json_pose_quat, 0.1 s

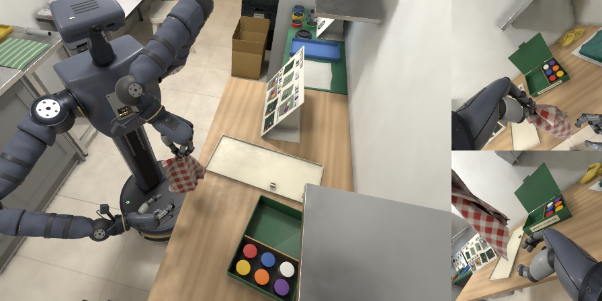R 429 -98 152, -30 93 -21, 95 30 0, 36, tips 15 22 124, 24 72 125, 6 72 125, -10 41 66, -21 39 60. L 468 -12 393, 3 2 -100, -88 -47 -4, 0, tips 15 -37 125, 26 -46 124, 6 -47 125, -10 -43 56, -22 -41 51. Base. Camera 874 -206 1002, -44 40 -81, 67 74 0
{"right": {"position": [0.429, -0.098, 0.152], "rotation": [0.509, -0.458, -0.627, -0.372], "gripper": 0.036, "thumb": [0.015, 0.022, 0.124], "index": [0.024, 0.072, 0.125], "middle": [0.006, 0.072, 0.125], "ring": [-0.010, 0.041, 0.066], "little": [-0.021, 0.039, 0.060]}, "left": {"position": [0.468, -0.012, 0.393], "rotation": [0.015, -0.857, 0.515, -0.010], "gripper": 0.000, "thumb": [0.015, -0.037, 0.125], "index": [0.026, -0.046, 0.124], "middle": [0.006, -0.047, 0.125], "ring": [-0.010, -0.043, 0.056], "little": [-0.022, -0.041, 0.051]}, "base": [0.000, 0.000, 0.000]}

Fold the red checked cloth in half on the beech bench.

{"right": {"position": [0.421, -0.075, 0.157], "rotation": [0.509, -0.457, -0.628, -0.372]}, "left": {"position": [0.468, -0.011, 0.394], "thumb": [0.019, -0.068, 0.110], "index": [0.020, -0.036, 0.120], "middle": [0.005, -0.034, 0.117], "ring": [-0.010, -0.044, 0.056], "little": [-0.021, -0.041, 0.052]}, "base": [0.000, 0.000, 0.001]}
